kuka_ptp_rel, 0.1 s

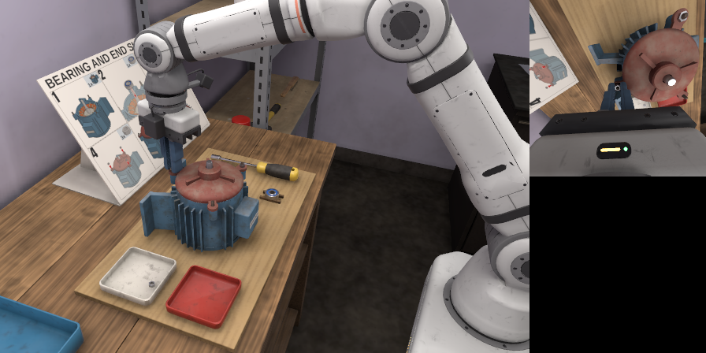R joints -9 35 76 0 70 108, 670 99 153, 0 0 -100, -99 14 0, 9. Torso joints 395. Camera 227 622 602, 35 -74 -57, -89 -46 5

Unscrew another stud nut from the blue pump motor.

PTP_REL {A1 0.16, A2 0.05, A3 -0.10, A4 0.44, A5 0.13, A6 -12.88}
GRIP(0.1)
